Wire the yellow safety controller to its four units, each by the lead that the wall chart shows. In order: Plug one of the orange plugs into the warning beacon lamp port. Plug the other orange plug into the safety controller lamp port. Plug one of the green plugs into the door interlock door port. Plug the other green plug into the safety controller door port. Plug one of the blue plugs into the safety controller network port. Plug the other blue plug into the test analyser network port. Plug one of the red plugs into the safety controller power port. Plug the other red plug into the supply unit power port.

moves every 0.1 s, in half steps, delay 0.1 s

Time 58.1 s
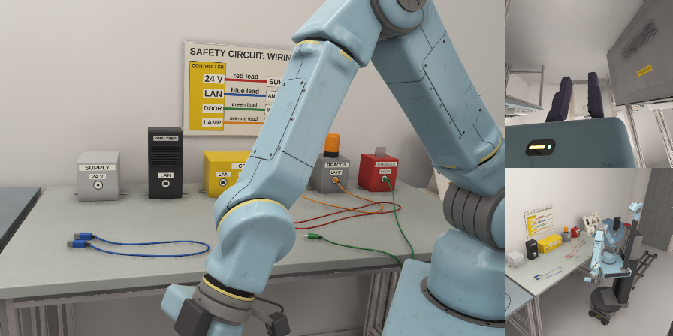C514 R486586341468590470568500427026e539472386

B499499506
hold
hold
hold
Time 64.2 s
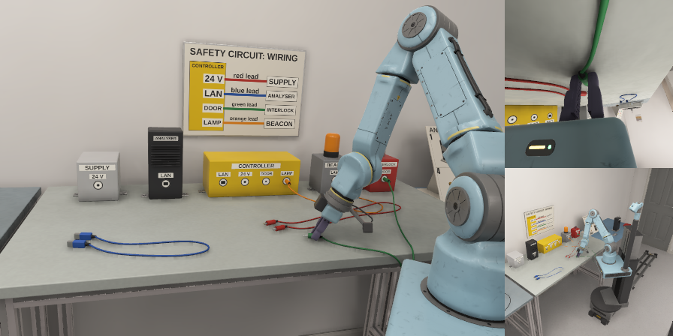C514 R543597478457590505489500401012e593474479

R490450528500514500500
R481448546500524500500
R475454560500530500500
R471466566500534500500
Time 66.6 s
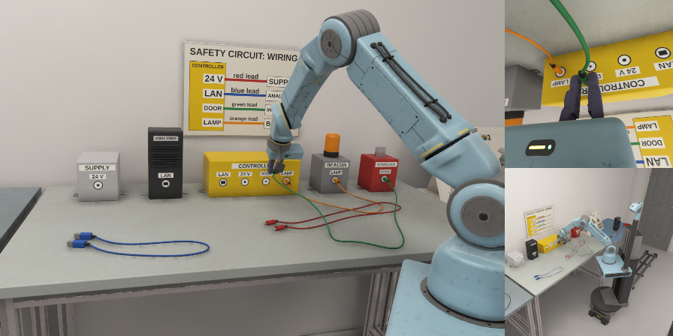C514 R519574544488590542404500473012e547480460

hold
R499516503
R496532505
R494546505501502502500
R493548508
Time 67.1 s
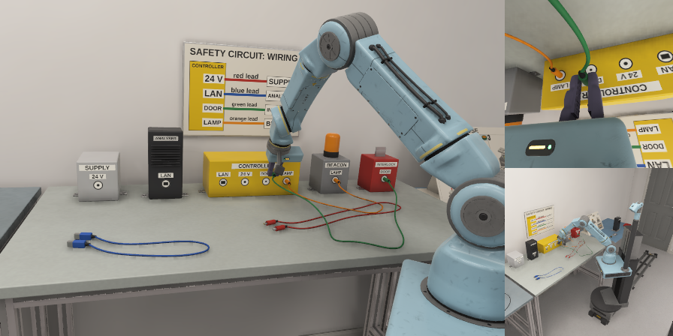C514 R518576545488590542404500473012e546481462

R493538513
R495522516
R495510516502500499500
R495504516
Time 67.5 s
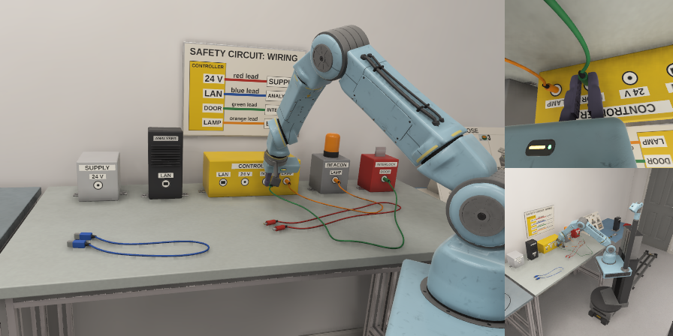C514 R517585547488590543404499474012e544487466

R496500513
R499500512
R497498511
R497498511
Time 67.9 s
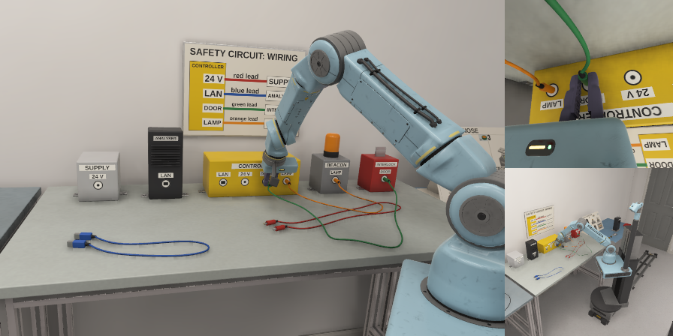C514 R516586550488589543404500474011e544489467

hold
hold
hold
R499498507
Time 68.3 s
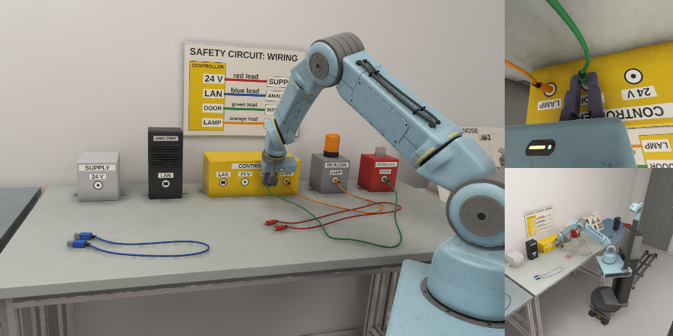C514 R516586551488590543404500474011e543490468

R498500510
R498500514
R497500517
R497500520
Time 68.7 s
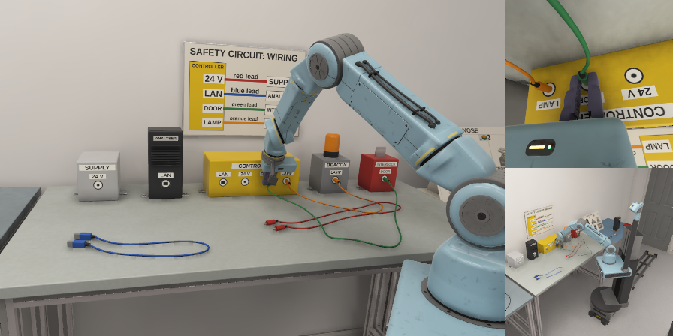C514 R515586552489590542403500474011e543491468

R497500520
hold
hold
R498500514
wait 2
R499500512
R499500507
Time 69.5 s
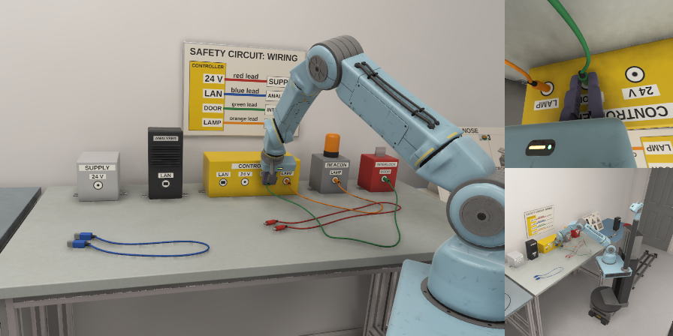C514 R515586553489590542403500474011e543492469

R501500502
R501500497
hold
hold
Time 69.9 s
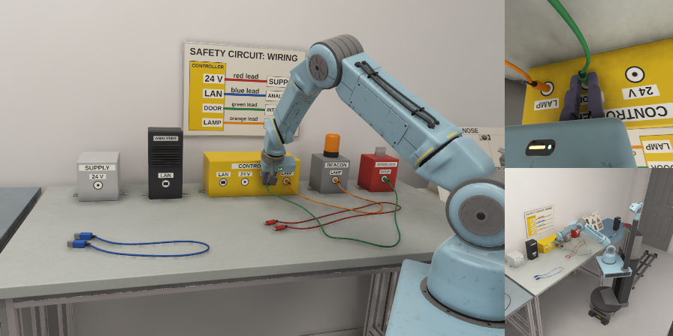C514 R515586553488589543404500474011e543491469

hold
R499500498500500500514
hold
hold
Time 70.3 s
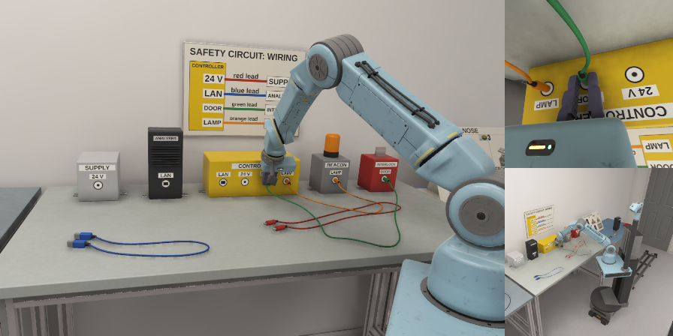C514 R515586553488589543404500473019e543491469

hold
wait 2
R495484491500498500500
R489468479498494501500
R479464459499484503500
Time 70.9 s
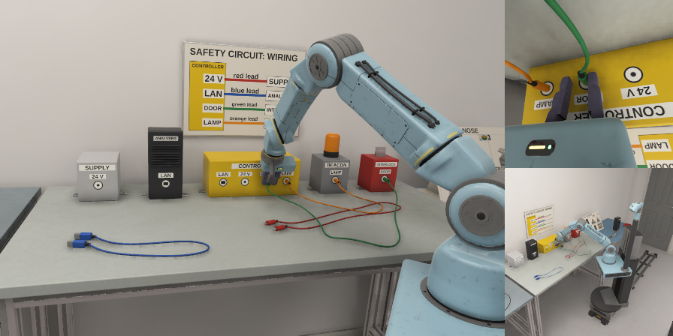C514 R515585552488589543404500473026e543490468

R468470442499474503492
R457472430498466505500
R449476423496462506500
R439482421496464505500
